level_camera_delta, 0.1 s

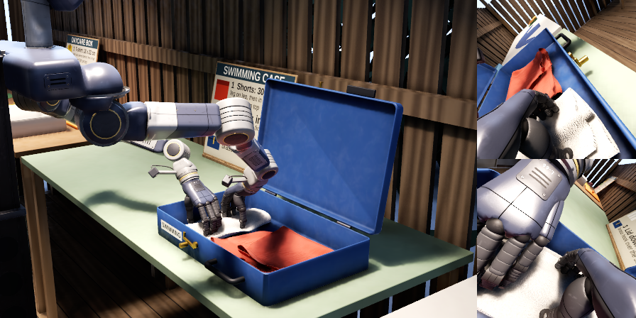R -19 690 1715, -4 100 5, -55 -6 83, 72, tips 15 5 125, 21 93 125, 4 92 125, -12 90 122, -27 89 109. L -120 687 1645, 5 100 -5, -62 7 78, 63, tips 15 -8 125, 21 -86 125, 4 -86 125, -13 -87 122, -27 -89 109. Base. Camera 716, 0 28 96, 100 1 0

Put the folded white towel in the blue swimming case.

R501503498500500500515t501488499i500502500m500505500r500503500l499505498 L497505503500500500522t502519498i500496500m500496500r500496500l500499500 B500500500
